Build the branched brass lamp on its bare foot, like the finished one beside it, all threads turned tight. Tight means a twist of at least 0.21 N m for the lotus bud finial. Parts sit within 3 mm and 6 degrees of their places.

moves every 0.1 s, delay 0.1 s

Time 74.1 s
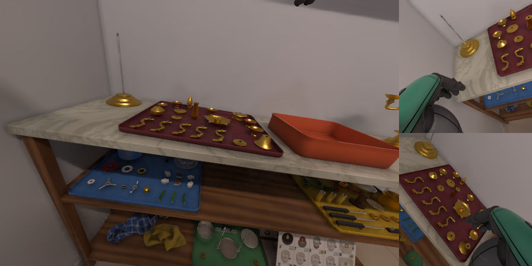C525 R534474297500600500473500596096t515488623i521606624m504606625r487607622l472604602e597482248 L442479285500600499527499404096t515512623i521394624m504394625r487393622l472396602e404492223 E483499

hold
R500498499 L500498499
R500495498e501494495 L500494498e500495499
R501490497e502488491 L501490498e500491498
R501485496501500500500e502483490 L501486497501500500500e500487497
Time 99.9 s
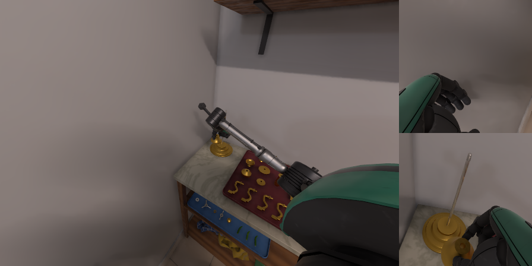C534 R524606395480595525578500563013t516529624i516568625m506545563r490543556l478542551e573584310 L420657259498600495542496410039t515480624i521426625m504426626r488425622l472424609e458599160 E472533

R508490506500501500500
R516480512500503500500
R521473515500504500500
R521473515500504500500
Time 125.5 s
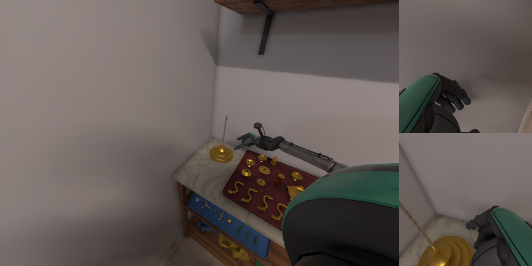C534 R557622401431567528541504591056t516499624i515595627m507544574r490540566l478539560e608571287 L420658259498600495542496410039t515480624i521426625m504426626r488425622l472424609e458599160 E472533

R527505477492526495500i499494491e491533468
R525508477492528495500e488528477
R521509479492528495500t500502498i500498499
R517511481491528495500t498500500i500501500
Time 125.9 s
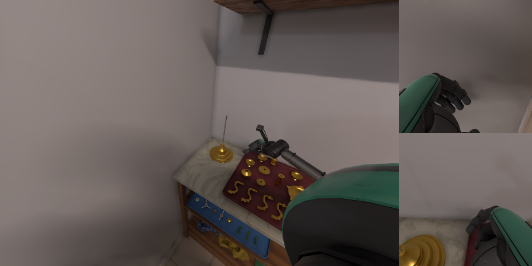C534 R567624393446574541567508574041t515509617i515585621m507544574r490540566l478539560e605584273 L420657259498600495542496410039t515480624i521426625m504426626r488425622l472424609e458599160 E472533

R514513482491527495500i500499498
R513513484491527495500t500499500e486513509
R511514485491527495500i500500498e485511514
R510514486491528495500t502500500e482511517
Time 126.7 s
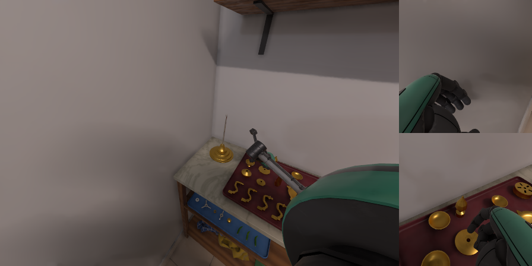C534 R582635378495589545600505501040t515509617i515585617m507544574r490540566l478539560e591596279 L420657259498600495542496410039t515480624i521426625m504426626r488425622l472424609e458599160 E472533

R507510491493519496500
R505508493495514497500
R504506495496510498500
R502503497498506499500
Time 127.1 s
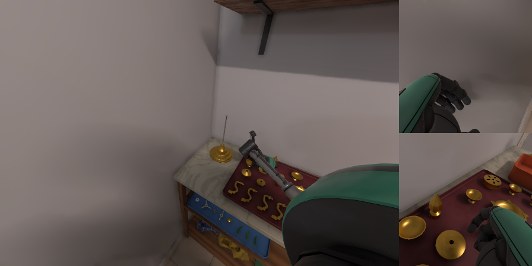C534 R586640373515593533595496468040t515509617i515585617m507544574r490540566l478539560e583598285 L420657259498600495542496410039t515480624i521426625m504426626r488425622l472424609e458599160 E472533

R501501499
hold
hold
R505507506
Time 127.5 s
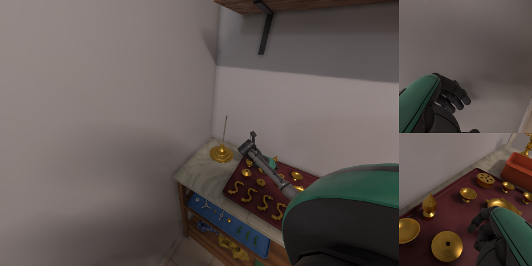C534 R587641372517594530593495463040t515509617i515585617m507544574r490540566l478539560e582599287 L420657259498600495542496410039t515480624i521426625m504426626r488425622l472424609e458599160 E472533

R510515511
R511518512
R510517510e497497508
R506515506e498498506
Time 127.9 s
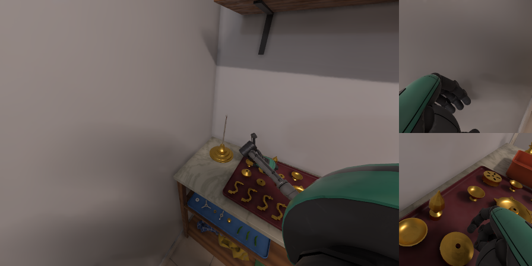C534 R591647376517594530593495463040t515509617i515585617m507544574r490540566l478539560e580598289 L420657259498600495542496410039t515480624i521426625m504426626r488425622l472424609e458599160 E472533

R502511502500500500500
R500506500
hold
R500503500
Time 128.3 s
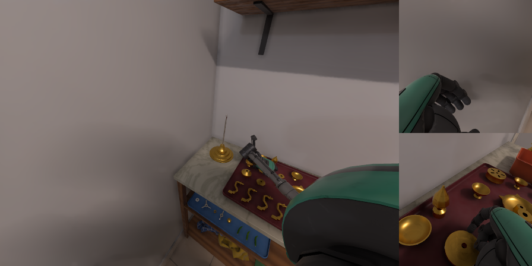C534 R592650378517594530593495463040t515509616i515585617m507544574r490540566l478539560e580598291 L420658259498600495542496410039t515480624i521426625m504426626r488425622l472424609e458599160 E472533

hold
Rt499502496
R501504500t500504493
Rt500505493
R500502501t500503497i500499500
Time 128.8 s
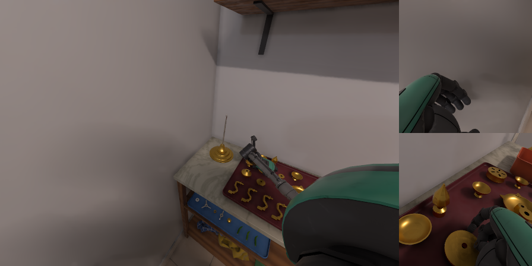C534 R592651377517594530593495463038t515512612i515585617m507544574r490540566l478539560e580598290 L420658259498600495542496410039t515480624i521426625m504426626r488425622l472424609e458599160 E472533

R500502501t500504502i501492499m500500499r500500499l501500499
Rt501509503i502484498m500500497r500500497l501500497
Rt501513500i503480496
Rt500514499m500500497r500500497l501501497
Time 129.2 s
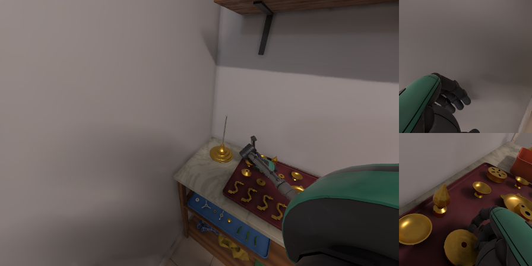C534 R592652378518594530593495463034t516514612i515583617m507544572r490540564l479539558e579598291 L420658259498600495542496410039t515480624i521426625m504426626r488425622l472424609e458599160 E472533

Ri502482496m500500497r500500497l501501497
Rt501514498m500500497r500500497
Rm500500497r500500497l500500498
hold
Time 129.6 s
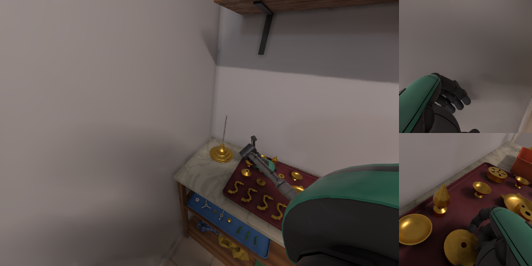C534 R592652378517594530593495463034t515515612i515583616m507544568r490540561l479540554e579598291 L420658259498600495542496410039t515480624i521426625m504426626r488425622l472424609e458599160 E472533

Rm500500497r500501497l500500498
hold
Rm500500497r500501498l500501498
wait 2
R500497500m500501499r500501499l500501499
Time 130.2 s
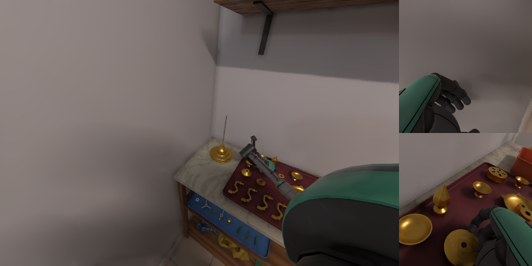C534 R592652378517594530593495463034t515515612i515583616m507544563r490541557l478541551e579598291 L420658259498600495542496410039t515480624i521426625m504426626r488425622l472424609e458599160 E472533

R500491500
R500481501
R499471501i502485497r499502499
R498462501500499500500t500505498i500495498
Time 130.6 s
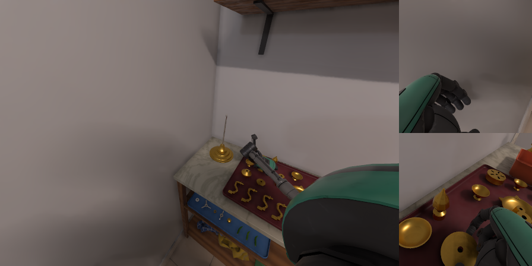C534 R592648378517594530593495463021t516522611i517572614m507545563r490542556l478541551e580597290 L420657259498600495542496410039t515480624i521426625m504426626r488425622l472424609e458599160 E472533

R497456503500497500500t502512491i502491489
R492455509500491500500t500491498i501495495m500499512r500497510l501497509e512488507
R491470509500491500500t500489499i501493499
R495489505t500494501i500498502
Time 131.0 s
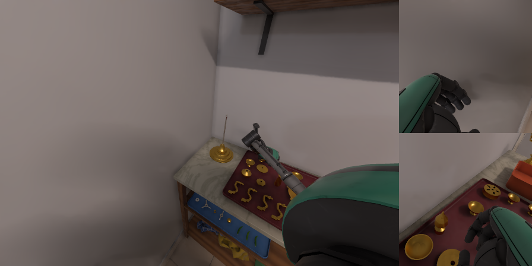C534 R590630380515594531595495469005t517532605i518560606m507544566r490542558l478540553e584594292 L420657259498600495542496410039t515480624i521426625m504426626r488425622l472424609e458599160 E472533

R499499501t500503499i500495500
Ri501495500
Rt501505500i501495500
Rt501504501i501496500
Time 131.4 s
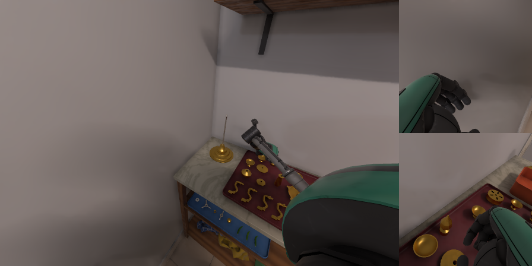C534 R589627381514594532596495472009t517526606i519556608m507544574r490540566l479538559e585593292 L420657259498600495542496410039t515480624i521426625m504426626r488425622l472424609e458599160 E472533

Rt500505500
Rt500505500
Ri499508500
R501501501500497500500t500496500i498514500
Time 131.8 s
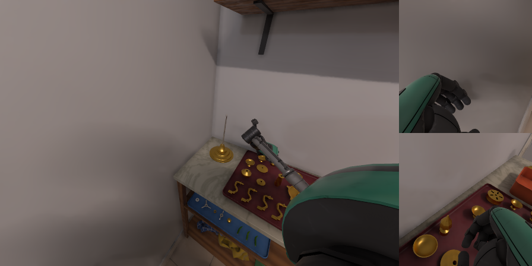C534 R589627381514594532596495472000t517532607i520551608m507544574r490540566l479538559e585593292 L420657259498600495542496410039t515480624i521426625m504426626r488425622l472424609e458599160 E472533

R503503503500493500500t499490500i497517499
R505505504500488500500t499486500i498517500
R506507505500485500500t498485504i497517505
R506509503500483500500t497486509i499511508
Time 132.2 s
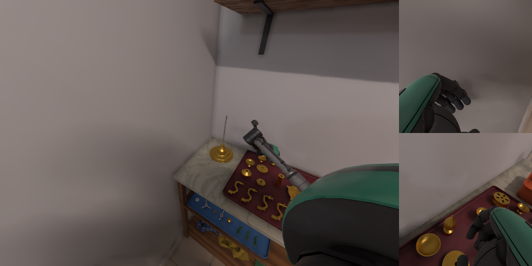C534 R590629382511594533598495482018t517524607i517570608m507544574r490540566l479538559e588593290 L420657259498600495542496410039t515480624i521426625m504426626r488425622l472424609e458599160 E472533

R506510500500480500500i499507507
R503512494500478500500i500504504
R500514487500478500500t500498502
R499514484500480500500e521492471
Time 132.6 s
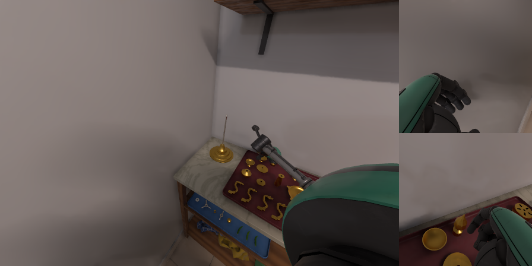C534 R592633382501594534599495510039t514510615i515583616m507544574r490540566l479538559e595591282 L420657259498600495542496410039t515480624i521426625m504426626r488425622l472424609e458599160 E472533

R498513485500482500500t501499500e519490474
R498511487500485500500
R499509489500487500500
R499507492500490500500
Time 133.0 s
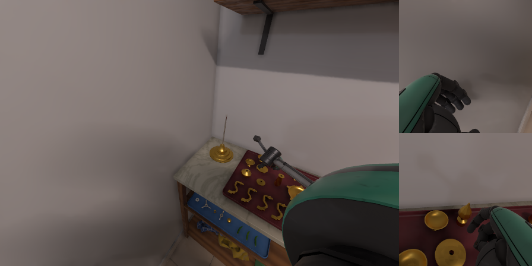C534 R591639376492594533593495536040t515509616i515584617m507544574r490540566l479538559e603588271 L420657259498600495542496410039t515480624i521426625m504426626r488425622l472424609e458599160 E472533

R499505494500493500500
hold
R500501498500499500500
hold
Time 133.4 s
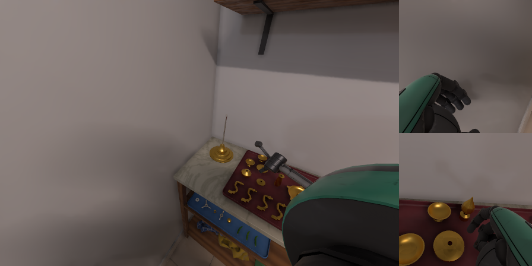C534 R591641373489594533588495546041t515509616i515584617m507544574r490540566l479538559e605586267 L420657259498600495542496410039t515480624i521426625m504426626r488425622l472424609e458599160 E472533

hold
R500507508
R500515514
R500517517
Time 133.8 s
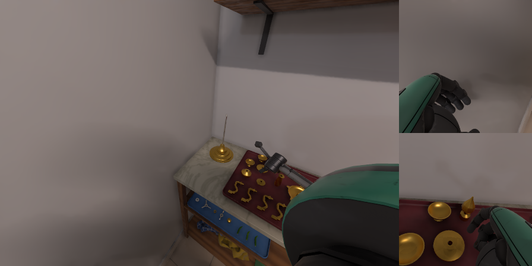C534 R591642374489594532588495546041t515509616i515584617m507544574r490540566l479538559e605587267 L420657259498600495542496410039t515480624i521426625m504426626r488425622l472424609e458599160 E472533

R501517514
R501514508
R500511502
Re500499501
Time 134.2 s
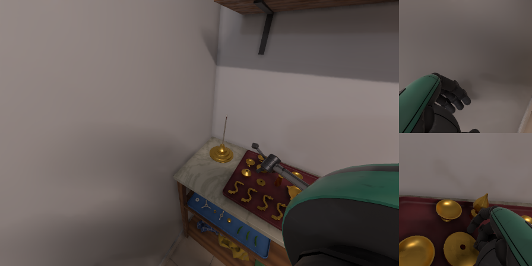C534 R591649379489594532588495546041t515509616i515584617m507544574r490540566l479538559e601589272 L420657259498600495542496410039t515480624i521426625m504426626r488425622l472424609e458599159 E472533

R500503499
hold
Rt499500501i499500500
Rt499502497
R500504500500500500500t500505493
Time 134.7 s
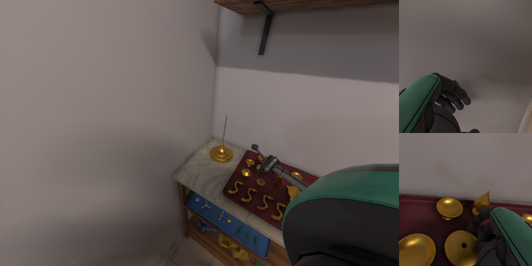C534 R591650380488594533588495547040t515509616i515585617m507544574r490540566l479538559e601589273 L420658259498600495542496410039t515480624i521426625m504426626r488425622l472424609e458599160 E472533

R500504501t500505493i500499500
R499502501t501505494
R499502501t501504497
Rt500502500i501495500
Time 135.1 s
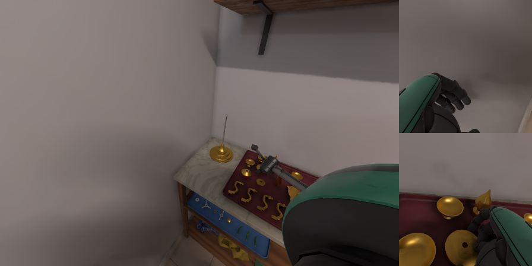C534 R591652380489594533588495547035t516515608i514586617m507544574r490540566l479538559e601590273 L420658259498600495542496410039t515480624i521426625m504426626r488425622l472424609e458599160 E472533

Rt500506500i502488499m500500498r500500498l500501498
Rt500511498i502481497m500500497r500500497l501500497
Rt500513497i502479496m500500497l501501497
Rt500513496i502479495m500500497r500500497l501501497
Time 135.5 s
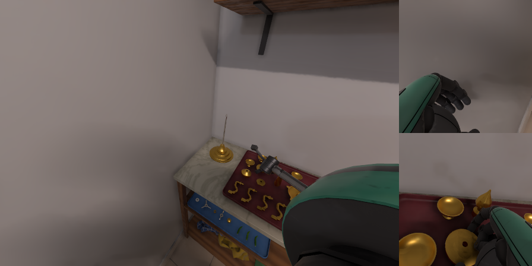C534 R591652380489594533588494546033t516517608i515585616m507544573r490540564l479539558e601590273 L420658259498600495542496410039t515480624i521426625m504426626r488425622l472424609e458599160 E472533

Rt500513496i503480494m500500497r500500497
Rm500500497l500500498
Rm500500497r500501497l500500498
hold
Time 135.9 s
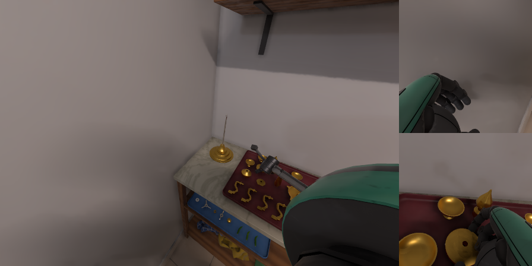C534 R591652380488594533588495547032t517517608i514585615m507544569r490540560l479540554e601590273 L420658259498600495542496410039t515480624i521426625m504426626r488425622l472424609e458599160 E472533

Ri503480496m500500497r500501497l500501498
hold
Rt498513496m500500497r500501498
Rm500501498l500501499
R500497499
R500491499m500501499r500501499
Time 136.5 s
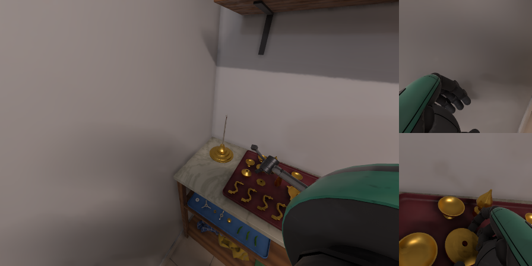C534 R590652380488594533588495547033t518517608i515585615m507544564r490542557l478541552e601590273 L420658259498600495542496410039t515480624i521426625m504426626r488425622l472424609e458599160 E472533

R500482500
R500474501
R500465501
R498457501500499500500e511486502
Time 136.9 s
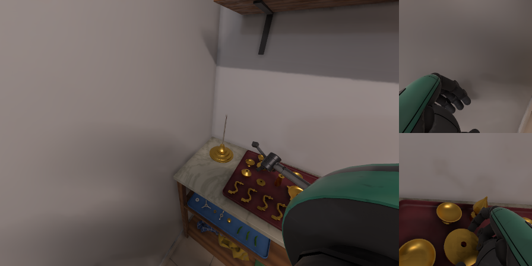C534 R590646380488594533588495547033t516517608i515584615m507545563r490542556l478542551e602588272 L420658259498600495542496410039t515480624i521426625m504426626r488425622l472424609e458599160 E472533

R493454505500498500500e510485507
R487455509500497500500e506487513
R480456515500496500500e502489520
R475458518500495500500e499488526
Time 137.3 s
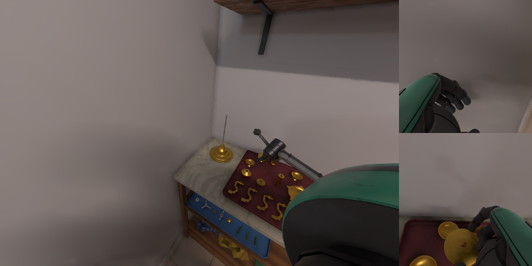C534 R588627382487594532587495549033t515517608i515584615m507545563r490543556l478542551e606583275 L420657259498600495542496410039t515480624i521426625m504426626r488425622l472424609e457599160 E472533

R473460520500495500500e497487528
R473460521500494500500e495486529
R473461522500493500500e493485529
R474462523500492500500e491485529
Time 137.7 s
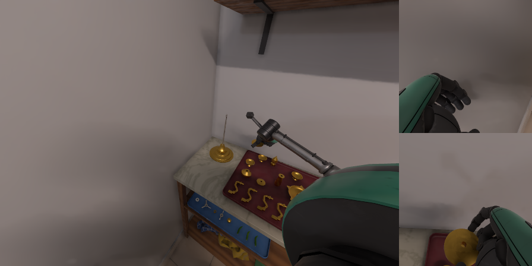C534 R576610390485594531583495555033t515517608i515584615m507545563r490543556l478542551e605577287 L420657259498600495542496410039t515480624i521426625m504426626r488425622l472424609e458599160 E472533

R475462526500490500500
R475464528500489500500
R476464530501487501500
R477465532501486501500
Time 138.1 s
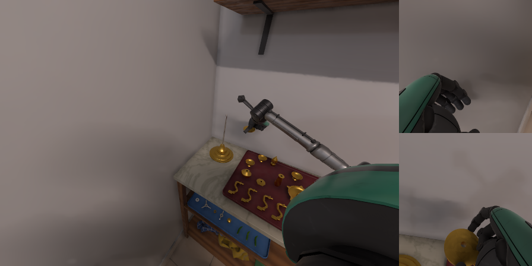C534 R565595401481594528575495566033t515517608i515584615m507545563r490543556l478542551e599572299 L420658259498600495542496410039t515480624i521426625m504426626r488425622l472424609e458599160 E472533

R478467532501486500500
R479470530501486500500
R484475524501489500500
R488481518501492501500
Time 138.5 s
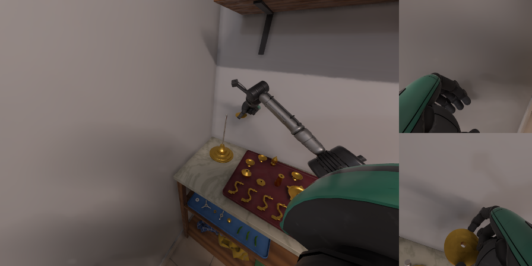C534 R555582414476594523559495580033t515517608i515584615m507545563r490543556l478542551e589569311 L420657259498600495542496410039t515480624i521426625m504426626r488425622l472424609e458599160 E472533

R493490509501495501500
hold
hold
hold
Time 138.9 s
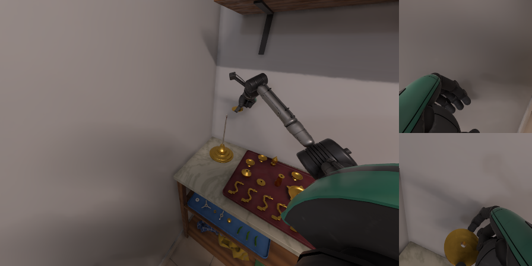C534 R552577418473594522552496585033t515517608i515584615m507545563r490543556l478542551e584567314 L420658259498600495542496410039t515480624i521426625m504426626r488425622l472424609e458599160 E472533

R491500495500501502500
R480501491500501503500
R473502488499500504500
R473502487499500505500
